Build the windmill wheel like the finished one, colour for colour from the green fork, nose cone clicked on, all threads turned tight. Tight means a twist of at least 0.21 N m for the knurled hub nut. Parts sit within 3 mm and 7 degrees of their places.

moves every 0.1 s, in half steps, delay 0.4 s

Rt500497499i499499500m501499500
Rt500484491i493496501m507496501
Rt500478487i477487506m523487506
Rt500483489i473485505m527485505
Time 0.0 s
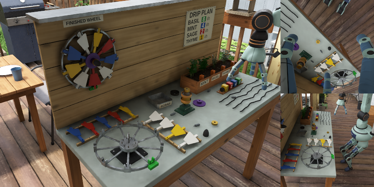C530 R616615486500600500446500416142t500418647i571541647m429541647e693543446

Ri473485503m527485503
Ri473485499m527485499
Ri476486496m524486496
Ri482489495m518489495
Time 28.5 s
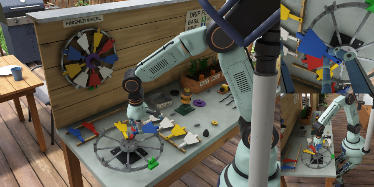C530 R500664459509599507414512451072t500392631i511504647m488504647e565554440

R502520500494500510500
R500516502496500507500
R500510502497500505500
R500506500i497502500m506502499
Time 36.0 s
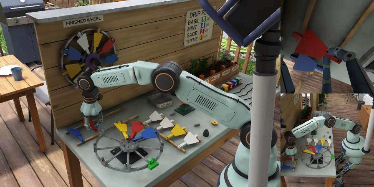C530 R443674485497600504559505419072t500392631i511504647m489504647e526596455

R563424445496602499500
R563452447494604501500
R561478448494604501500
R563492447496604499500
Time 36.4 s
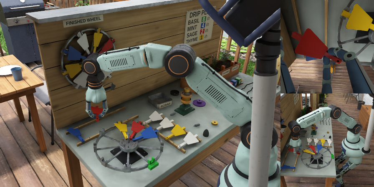C530 R454651475496600504501504400072t500392631i511504647m489504647e538576449

R565498447496604499500
R563500447496604499500
R563500447496604499500
R561500448498602499500
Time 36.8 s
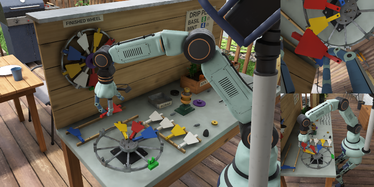C530 R467645464497600502430500428072t500392631i511504647m489504647e551562443

R563502447498604499500
R563510447498604499500
R560530450498598499500
R553552456498588499500
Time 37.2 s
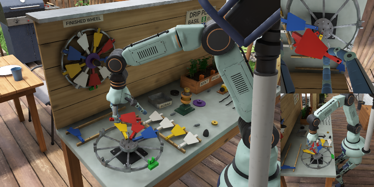C530 R481645452498600502400499497072t500392631i511504647m489504647e563554439

R536566471498564499500
R522566482498538500500
R510548491498518500500
R503528497
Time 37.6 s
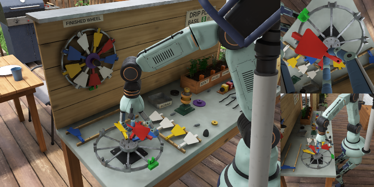C530 R494651442500600501423499564072t500392631i511504647m489504647e572550436

hold
hold
hold
R500500500
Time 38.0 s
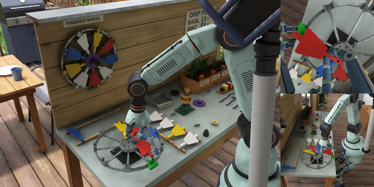C530 R497662439500600500436500577072t500392631i511504647m489504647e569551436

hold
R500502500502498500500
R498502500
R498508500
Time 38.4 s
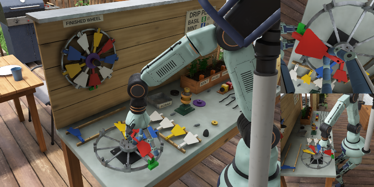C530 R497662439500600500436500577072t500392631i511504647m489504647e569551436

R498514500500498500500
R500520500
R500522500
R500522500
R500522500
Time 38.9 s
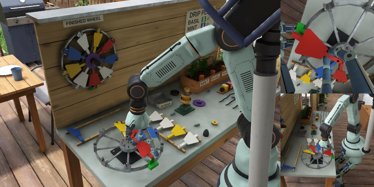C530 R496664439500600501435499576072t500392631i511504647m489504647e568551436

R502520500
R500516500
R500510500
R500506500
